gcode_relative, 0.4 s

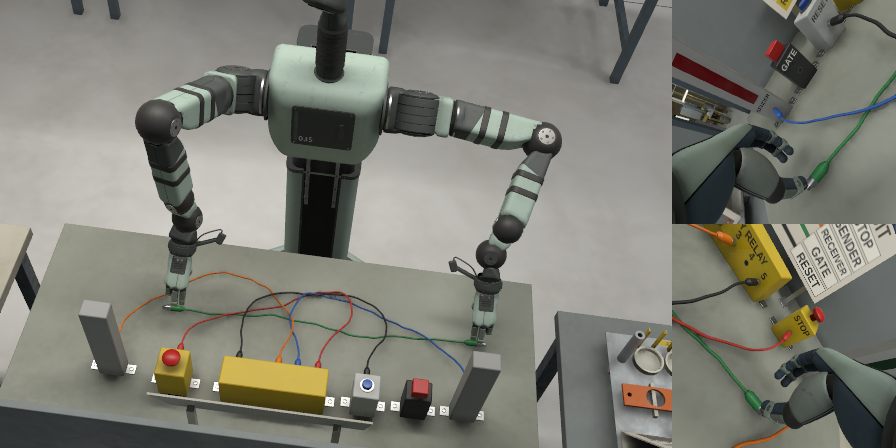R 432 -286 75, 1 -12 -99, 100 1 1, 30, tips 13 18 104, 20 60 105, 5 61 106, -8 34 55. L 422 430 73, 1 11 -99, -100 1 -1, 29, tips 13 -19 105, 20 -60 105, 6 -60 105, -8 -34 55. Base. Camera 1415 80 1740, -60 -1 -80, -11 99 7

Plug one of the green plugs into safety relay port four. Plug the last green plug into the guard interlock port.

T1 G91 G1 X-0.5 Y-0.4 Z-6.9 A0.1 B0.1 C-0.7 S29.9
T2 G91 G1 X-0.6 Y1.7 Z-6.9 A0.0 B-0.1 C0.4 S28.7
